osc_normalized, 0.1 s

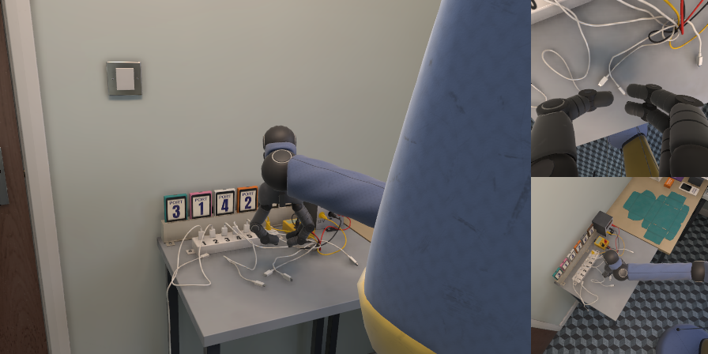R 740 -409 92, -2 -9 -100, -67 -73 8, 17, tips 0 -21 159, 15 19 160, -15 19 160. Base. Camera 47 349 602, 67 -67 -31, -69 -72 4

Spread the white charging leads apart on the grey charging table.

[0.034, 0.065, -0.047, 0.047, -0.022, -0.272, 0.77, 0.000, 0.000, 0.000, 0.000, 0.000, 0.000, 0.000, 0.000, 0.000, 0.000, 0.000, 0.000]
